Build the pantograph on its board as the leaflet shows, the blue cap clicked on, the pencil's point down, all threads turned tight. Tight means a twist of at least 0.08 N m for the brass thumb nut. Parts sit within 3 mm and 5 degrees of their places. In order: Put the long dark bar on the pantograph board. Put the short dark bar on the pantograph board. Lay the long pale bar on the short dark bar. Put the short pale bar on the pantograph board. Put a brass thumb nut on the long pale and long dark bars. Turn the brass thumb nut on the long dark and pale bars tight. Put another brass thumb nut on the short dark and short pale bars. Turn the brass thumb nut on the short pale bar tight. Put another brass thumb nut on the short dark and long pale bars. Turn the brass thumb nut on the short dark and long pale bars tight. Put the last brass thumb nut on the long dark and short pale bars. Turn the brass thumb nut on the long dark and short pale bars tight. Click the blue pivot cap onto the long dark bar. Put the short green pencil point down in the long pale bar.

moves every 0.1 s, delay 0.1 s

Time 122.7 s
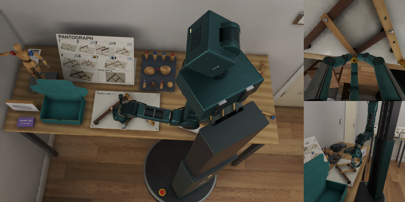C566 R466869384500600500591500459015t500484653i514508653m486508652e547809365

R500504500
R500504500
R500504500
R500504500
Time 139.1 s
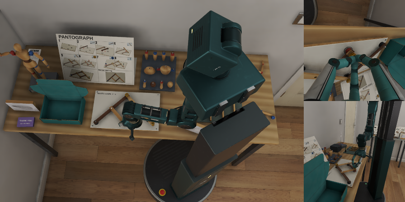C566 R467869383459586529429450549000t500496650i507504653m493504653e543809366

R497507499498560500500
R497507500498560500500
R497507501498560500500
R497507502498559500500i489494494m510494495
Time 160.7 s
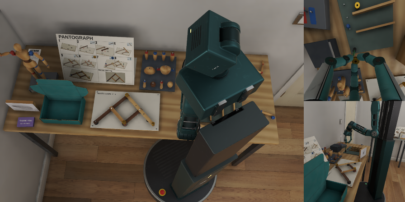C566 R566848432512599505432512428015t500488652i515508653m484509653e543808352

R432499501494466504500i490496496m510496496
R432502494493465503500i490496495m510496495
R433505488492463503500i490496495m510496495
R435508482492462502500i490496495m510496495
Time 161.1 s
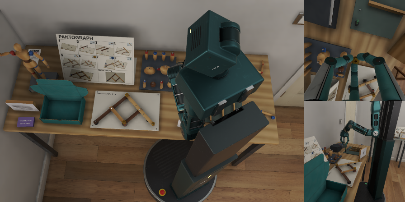C566 R538848431508600501473503404015t500488652i515508653m484509653e548808352

R437511476493462502500i490496496m509496496
R440514471494463502500i490496496m509496496
R442516468495463502500i490496496m509496496
R447518467497466502500i490496495m510496496
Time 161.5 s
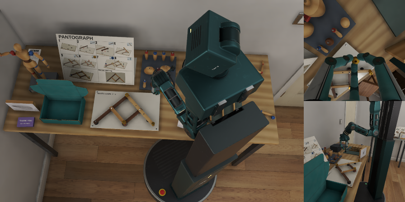C566 R513852420508600496525494403015t500488652i515509653m484509652e553808354

R451520467498469502500i490496495m510496496
R459521470499475504500i490496495m510497496
R465521476500480505500i490496496m510496496
R472520484501485506500i490496496m510496496
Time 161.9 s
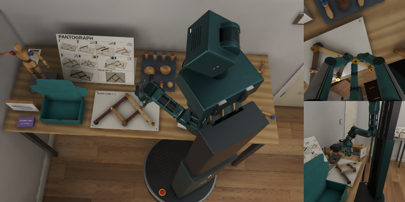C566 R495860408507600497561493421015t500488652i515508653m484509653e556808358

R476518491502489507500i490496496m510496496
R485515497i490496495m510496495
R493512499501498503500i490496495m510496495
R498507501i490496495m510497495
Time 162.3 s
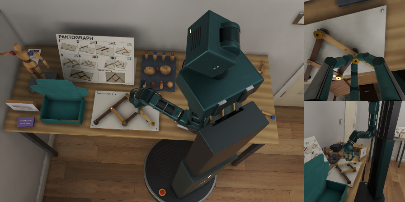C566 R487867404501600500571499430015t500488652i515508653m484509653e556808359

Ri490496495m510497495
Ri490496496m510497496
Ri490496496m510497496
Ri490496495m510497496
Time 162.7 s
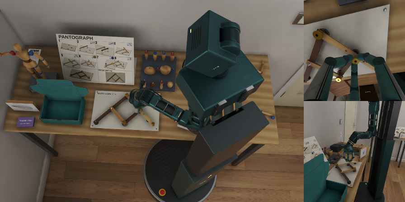C566 R487868404500600500572500430015t500488652i515508653m484509652e556808359

Ri490496495m510497496
Ri490496495m510497496
Ri490496496m510497496
Ri490496496m510497496
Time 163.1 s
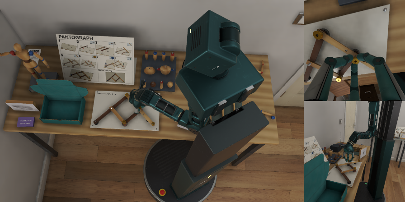C566 R487868404500600500572500430015t500488652i515508653m484509652e556808359

Ri490496496m510497496
Ri490496495m510497496
R500501499i490496495m510497496
R500502499i490496495m510497496
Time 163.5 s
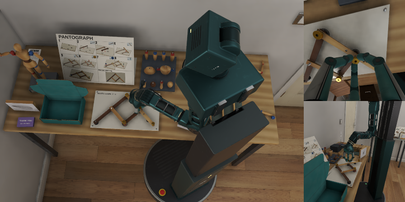C566 R487868404500600500572500430015t500488652i515508653m484509652e556808359

R500503499i490496495m510497496
R500504500t500504498i490496495m510497496
R500505500i490496495m510497496
R500505500i490496495m510497496
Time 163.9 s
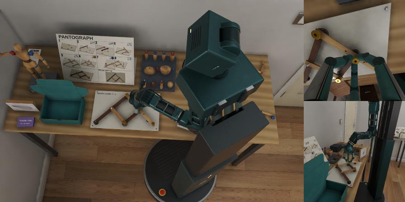C566 R487870404500600500572500430015t500487652i514508653m484509652e557808359

R500504500i490496496m510497496
R500504500i490496496m510497496
Ri490496496m510497496
Ri490496495m510497495
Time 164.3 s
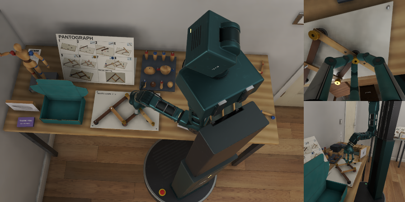C566 R487872404500600500572500430015t500487652i515508653m484509652e556808359

Ri490496495m510497495
Ri490496495m510497496
R500500500500501500500i490496495m510497496
R501500500499511500500i490496495m510497496
R501501500499523500500i490496495m510497496
R501501500500536500500i490497495m510497496
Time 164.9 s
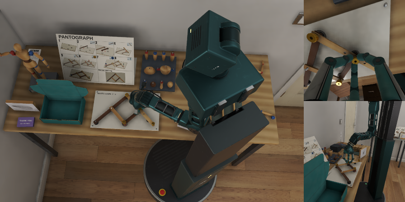C566 R487872404500600500564500423015t500487652i514508653m484509652e556808359

R502501500500543500500i490497496m510497496
R502500500500548500500i490497496m510497496
R501501500500548500500i490497496m510497496
R501501499500548500500i490497496m510497496
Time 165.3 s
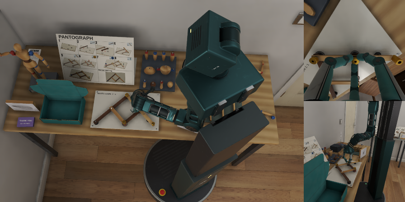C566 R488872404499600500509500400015t500487652i514508653m484509652e552809363

R501500499500548500500i490497496m510497496
R501500498499549499500i490497496m510497496
R501501498499545499500i490497496m510497496
R501501499499529499500i490497495m510497496
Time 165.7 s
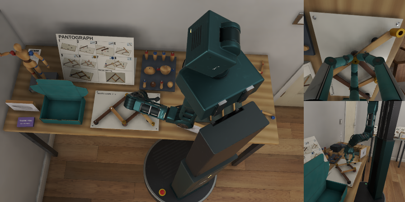C566 R488872404499600501444500417015t500487652i514508653m484509652e542809367

Ri490497495m510497496
Ri490497496m510497496
R500500500500500500500i490497496m510497496
Ri490497496m510497496
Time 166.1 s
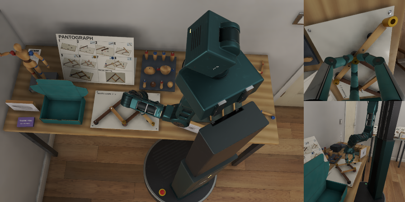C566 R488872404500600500431500428015t500487652i514508652m484509652e538809368

Ri490497496m510497496
Rt500503499i492498497m508497497
R500500500500499500500t500501499i497499499m503499499
R500498499500498500500t500499500i501500500m499500500
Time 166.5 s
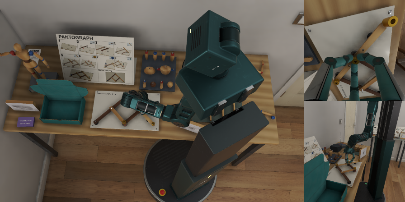C566 R488872404500600500430500428015t500487652i514508653m484509652e538809368

R500495499500497500500t500499500i501501500m499501500
R500491500500497500500t500498500i502501500m498501500
R498488499500495500500t500498500i502501500
R497488498500493500500t500497500m498501500
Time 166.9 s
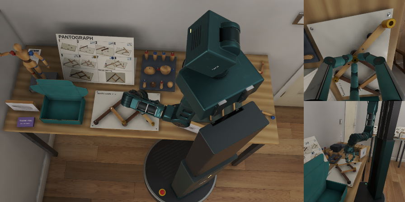C566 R488869404500600500433500425019t500485652i516509653m482510653e538809368

R498493499500494500500t500496500m499500500
R499498500m501499500
Rt500497501
hold
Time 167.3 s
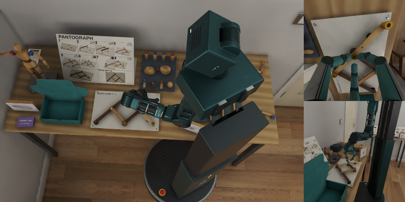C566 R487867403500600500439500421023t500481652i517510653m481511653e539809368

R500500500499499501500t500502500i496498499m503498499
R501500501492493505500t500506500i495497500m505497500
R502500502485486510500i495497500
R502500504480483512500t500505500i495497500m504498500
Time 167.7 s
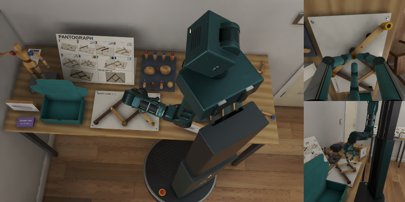C566 R487867403496600493444492418016t500484653i514508653m485509653e540809367

R502501504479482512500t500505500i495497500m505497500
R500501504479482511500t500505500i495497500m505497500
R499502503480482509500t500505500i495497500m505497500
R499501503487481505500t500505500i494497500m505497500
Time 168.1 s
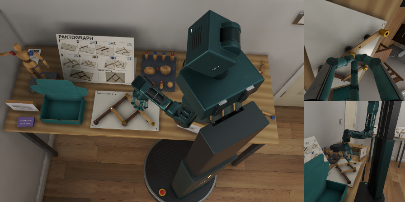C566 R487867403486591461470458414004t500490653i509505653m490506653e541809368

R499502501495482501500t500505500m505497500
R499507500500488500500t500504498i495497497m505497497
R500512499500499500500t500506497i492495495m507496496
R503510498500524500500i493496496
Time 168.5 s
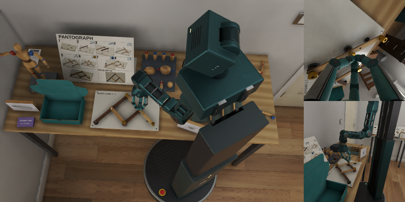C566 R487868404493587451489451414000t500494652i507504654m492504654e538808372

R504508496499548500500t500505499i490494495m509495496
R504507495499561499500t500507497i486492492m513492493
R503507494499564499500t500508496i485491491m514492492
R502508493499565499500
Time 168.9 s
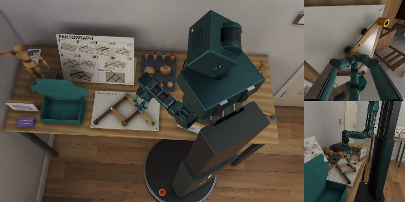C566 R488869404464587465439450438000t500496652i507504654m493504654e543809368

R500507493499563499500
R499507494499561499500
R498507494499559499500
R497507495498558499500
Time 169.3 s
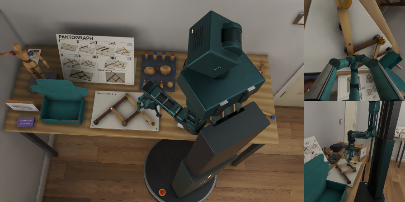C566 R488869403450586505414450507000t500496651i507504654m493504653e551808360

R497507495498558500500
R496507496498558500500
R496507497498558500500
R495507498498559500500
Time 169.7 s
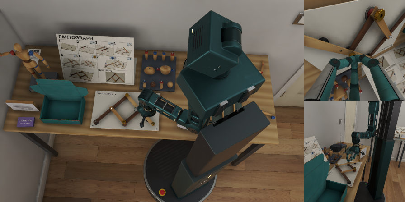C566 R488869403469586540446450567000t500496651i507504654m493504653e554808360

R495507499498560500500
R495507500498562500500
R496507501498564500500t500505498i488493493m511494494
R496507502499564500500i489494494m510494494
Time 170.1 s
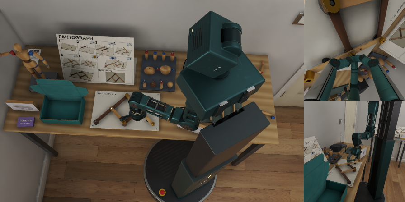C566 R487869402509587549516450585000t500496651i507504654m493504654e547809365

R497507503499563501500
R498507504499563501500t500506498i488493493m511494494
R500507505499563501500i487492493m512493493
R501507505499564500500t500507497i486492492m513492492
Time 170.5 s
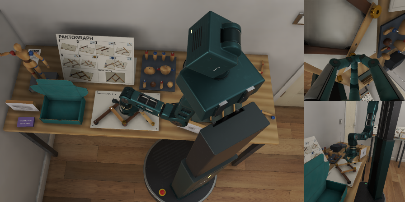C566 R486869403543587524576451542000t500496651i507504654m492504654e536808369

R502508505500564500500t500508496i485491491m514492491
R503505504500553500500
R503498501500530500500
R502495499500499500500
